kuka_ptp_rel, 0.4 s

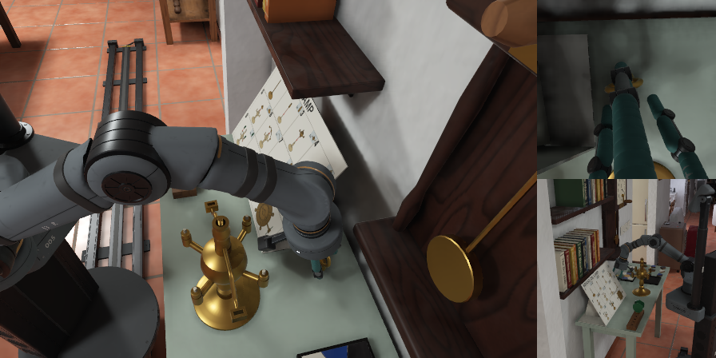R joints 45 -66 52 67 -1 54 -71, 662 127 55, 18 24 -95, 93 -36 8, 56. Torso joints 655. Base. Camera 617 -273 726, -13 65 -75, 97 25 5

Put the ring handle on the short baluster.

PTP_REL {A1 -0.76, A2 0.36, A3 3.55, A4 -0.83, A5 1.45, A6 -3.24, A7 0.54}
